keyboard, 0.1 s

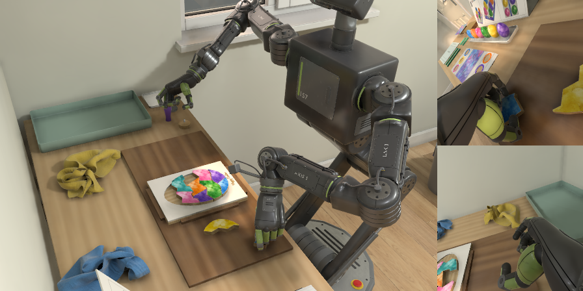R -143 813 1345, -2 61 -79, -100 0 2, 31, tips 16 15 107, 16 78 107, 6 44 74, -10 40 66, -21 39 59. L 118 935 877, 0 100 0, 13 0 99, 25, tips 16 -19 107, 17 -73 108, 6 -44 67, -10 -40 59, -21 -40 54. Base. Camera 953, 0 58 81, 100 0 0

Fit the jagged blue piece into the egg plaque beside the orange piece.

L> a1 r12 w1 x15
